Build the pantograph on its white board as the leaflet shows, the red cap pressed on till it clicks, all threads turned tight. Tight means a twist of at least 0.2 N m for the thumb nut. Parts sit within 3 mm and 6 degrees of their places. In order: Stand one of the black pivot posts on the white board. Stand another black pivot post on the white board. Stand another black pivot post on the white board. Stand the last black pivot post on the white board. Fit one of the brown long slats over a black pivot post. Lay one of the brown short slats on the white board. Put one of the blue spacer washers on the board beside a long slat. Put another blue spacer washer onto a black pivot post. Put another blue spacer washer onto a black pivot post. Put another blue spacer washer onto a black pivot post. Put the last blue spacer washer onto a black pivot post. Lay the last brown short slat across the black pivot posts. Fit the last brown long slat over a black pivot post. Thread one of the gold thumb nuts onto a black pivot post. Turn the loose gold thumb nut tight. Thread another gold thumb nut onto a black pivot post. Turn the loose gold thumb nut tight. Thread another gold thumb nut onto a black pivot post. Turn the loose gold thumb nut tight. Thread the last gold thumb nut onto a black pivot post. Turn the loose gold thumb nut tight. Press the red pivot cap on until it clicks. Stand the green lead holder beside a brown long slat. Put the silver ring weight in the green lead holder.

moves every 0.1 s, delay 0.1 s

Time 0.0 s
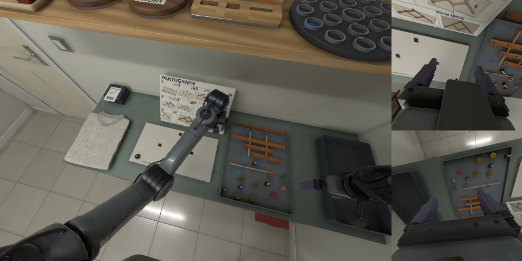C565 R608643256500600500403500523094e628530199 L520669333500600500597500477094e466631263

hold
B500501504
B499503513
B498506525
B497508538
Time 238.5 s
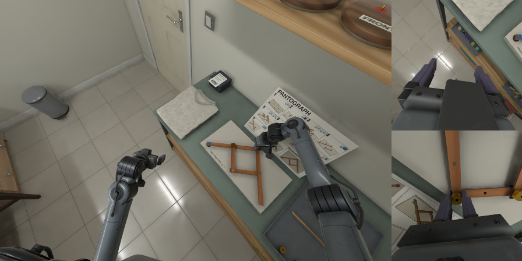C565 R588706320500600500400500510026e593617249 L447680302509588546598502478094e426648189

R500500500500554500500
R500500500500555500500
R500500500500551500510
R500500500501531500508
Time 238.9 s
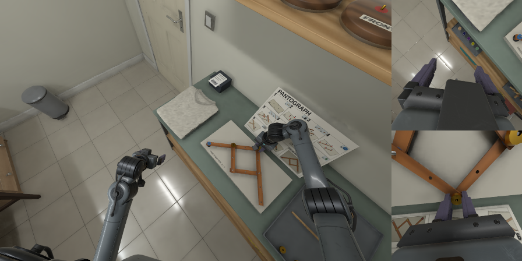C565 R588705320500600500440501580026e591620248 L447679302509588546598502478094e426648189

R500500500501510500500
hold
R500500500500500500500
hold
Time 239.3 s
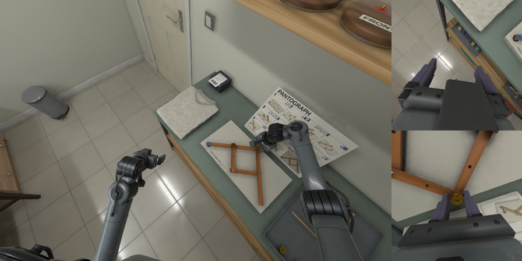C565 R588705320500600500455500590036e590622246 L447679302509588546598502478094e426648189

R500500500500496500500
R500500500500477500500
R500500500500456500500
R500500500500447500500
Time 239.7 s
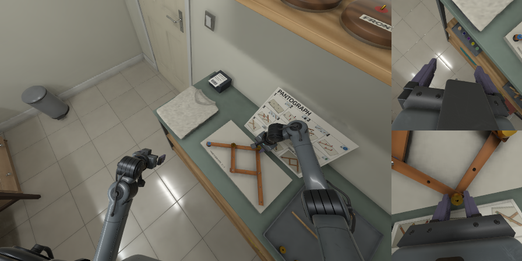C565 R588706319500600500435500576034e591621247 L447679302509588546598502478094e426648189

R500500500499446500500
R500500500500445500500
R500500500500445500500
R500500500500446500500
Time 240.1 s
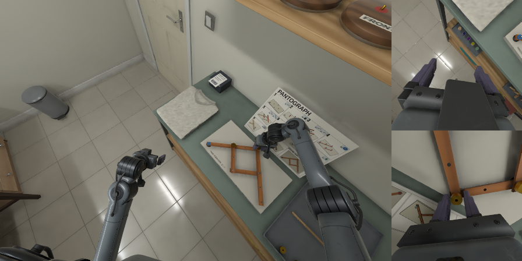C565 R588706319500600500400500503034e593617248 L447679302509588546598502478094e426648189

R500499501500446500500
R500499500500445500500
R500500500500446500500
R500500500500446500500
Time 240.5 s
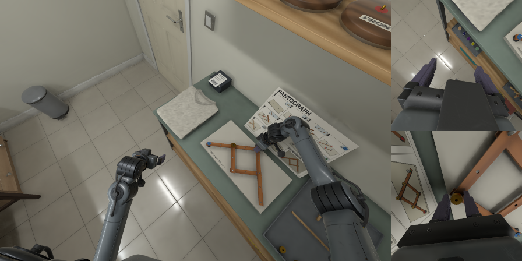C565 R588705319500600500431500428034e595614250 L447679302509588546598502478094e426648189

R500500500500446500500
R500500500500445499500
R500500500500445499500
R500500500500446500500
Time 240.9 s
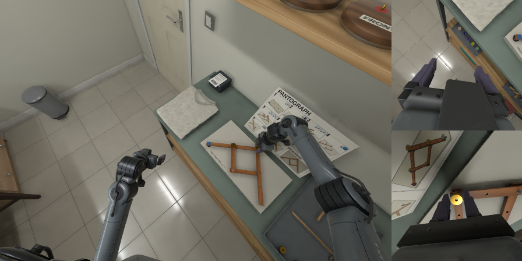C565 R588706319500600500507500400034e596610252 L447679302509588546598502478094e426648189

R500499500500446500500
R500500500500446500500
R500500500500446500500
R500500500500445500500
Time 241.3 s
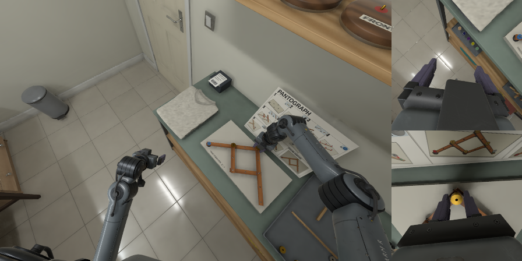C565 R588706319500600500579500438034e597606253 L447679302509588546598502478094e426648189

R500500500500445500500
R500500500500446500500e501487506
R500500500500446500500
R500499501500445500500
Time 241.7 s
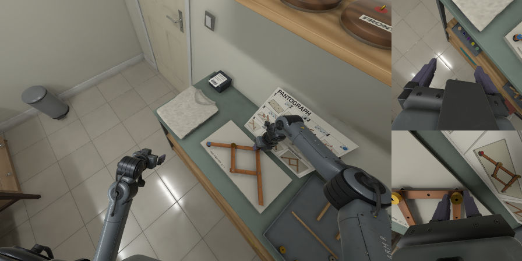C565 R588706319500600500599500517034e598602255 L447679302509588546598502478094e426648189

R500500500500445500500
R500500500500446500500
R500500500500450500500
R500500500500469500500
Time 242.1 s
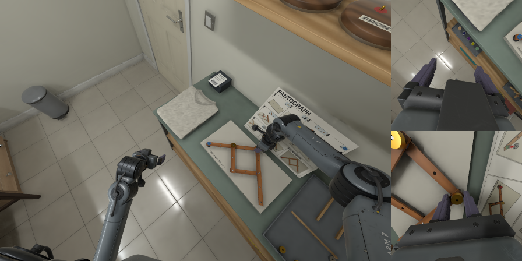C565 R588706320500600500554500584034e598597258 L447680302509588546598502478094e426648189

R500500500500490500500
hold
R500500500500500500466
hold
hold
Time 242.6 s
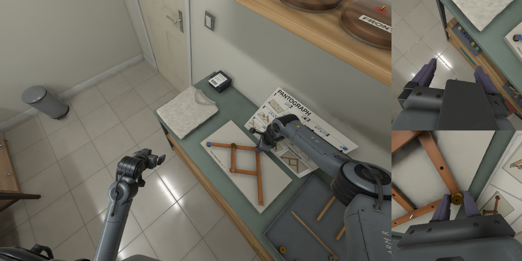C565 R588706320500600500538500593034e598595259 L447680302509588546598502478094e426648189

hold
hold
hold
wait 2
R500500500500523500500
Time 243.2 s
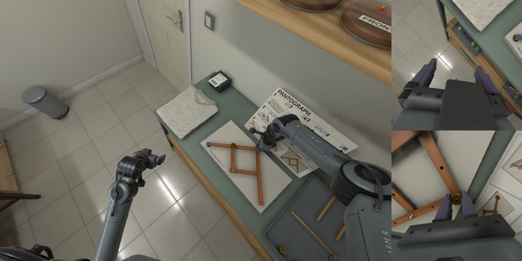C565 R588706320500600500538500593026e598595259 L447680302509588546598502478094e426648189

R500500500500546500500
R500500500500554500500
R500500500500554500500
R500500500500554500500
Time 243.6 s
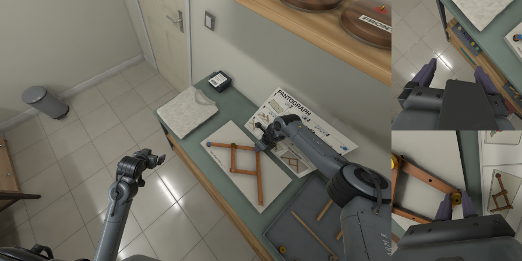C565 R588706320500600500587500550026e598599257 L447680302509588546598502478094e426648189

R500500500500554500500
R500500499500555500500
R500500499500555500500
R500500499500554500500
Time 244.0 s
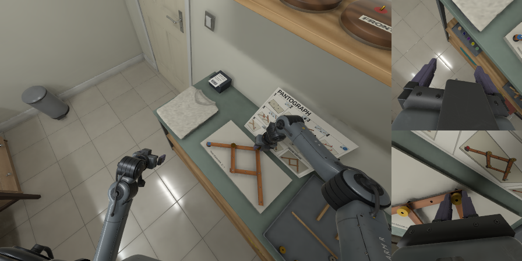C565 R588706320500600500595500469026e598603255 L447680302509588546598502478094e426648189

R500500499500554500500
R500500499500554501500
R500500499499554501500
R500500499499554500500
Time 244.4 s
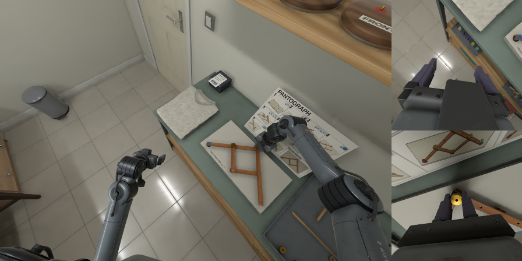C565 R588706320500600501542501409026e597608252 L447680302509588546598502478094e426648189

R500501499499555500500
R500501499500555500500
R500500499500554500500
R500500499500554500500
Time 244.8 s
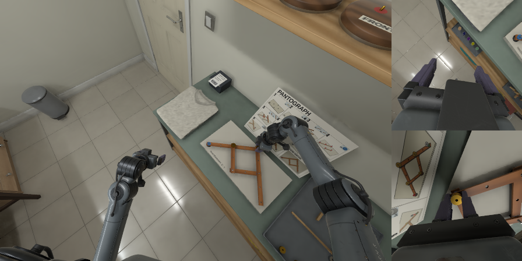C565 R588706320500600501461501408026e596611251 L447680302509588546598502478094e426648189

R500500499499555501500
R500500499499554501500
R499500499500554500500
R499500500500554500500
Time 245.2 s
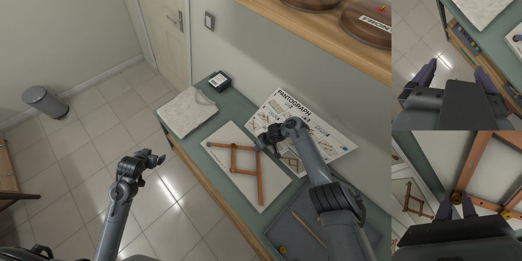C565 R588706320500600500406500467026e594615250 L447680302509588546598502478094e426648189

R500500500500554501500
R500500500500554501500
R500500500500555500500
R500500500500555500500
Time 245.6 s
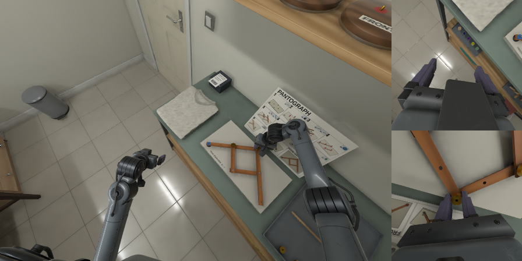C565 R588706320500600500412500548026e592619248 L447680302509588546598502478094e426648189

R500500500500550500510
R500500500500531500507
hold
hold
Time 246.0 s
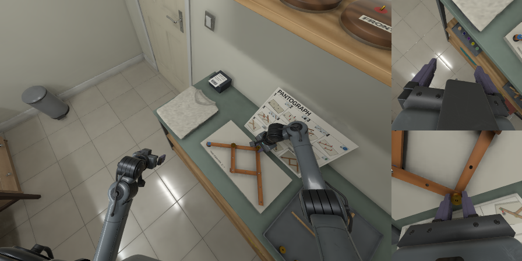C565 R588706319500600500454500589026e590622247 L447680302509588546598502478094e426648189

R500500500500500500500
hold
R499500500500496500500
R500500500500477500500
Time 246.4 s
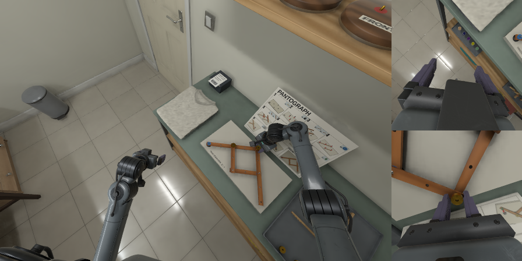C565 R588706319500600500453500588033e590622247 L447680302509588546598502478094e426648189

R500499500500456500500
R501499500500447500500
R501500500500446500500
R500500500500446500500
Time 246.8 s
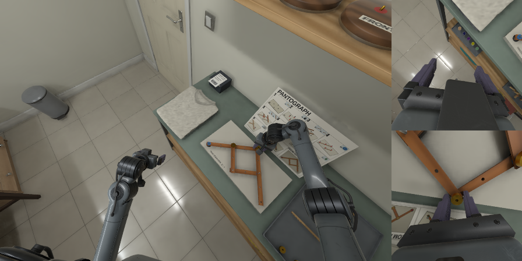C565 R588706319501600500409500542033e591620247 L447680302509588546598502478094e426648189

R499500500500445500500
R500500500500445500500
R500500500500446500500
R500500500500446500500
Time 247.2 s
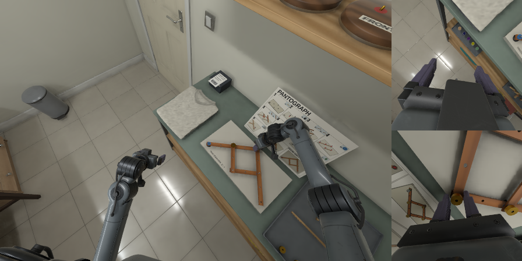C565 R588706319500600500408500460033e594616249 L447680302509588546598502478094e426648189

R500500500499445500500
R500499500500446500500e504488507
R500500501500446500500
R501500500500445500500
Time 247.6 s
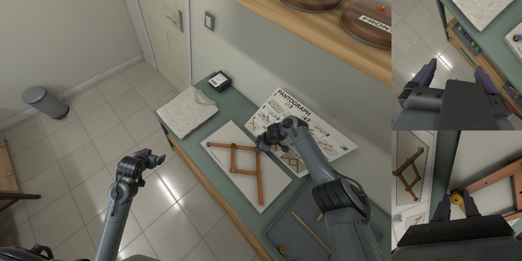C565 R588706319500600500468500405033e595612251 L447680302509588546598502478094e426648189

R499500500500445500500
R500500500500446500500
R500500500500446500500
R500499500500446500500
